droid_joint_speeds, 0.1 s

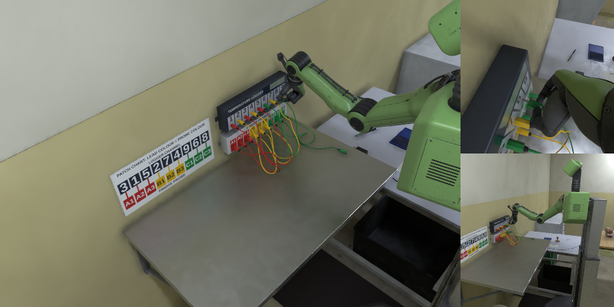R joints 45 18 72 -101 106, 664 -341 177, 48 31 -82, -23 -86 -46, 1, tips 18 35 106, 18 57 108, 7 46 62, -11 44 56. Torso joints 838. Base. Camera 25 794 1030, 48 -59 -65, -81 -57 -8

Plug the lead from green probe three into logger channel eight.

[-0.11, 0.01, 0.22, -0.11, 0.02, 1.00, 0.000, 0.000, 0.000, 0.000, 0.000, 0.000, 0.000, 0.000, 0.000, 0.000, 0.000, 0.000, 0.000, 0.000, 0.000, 0.00]
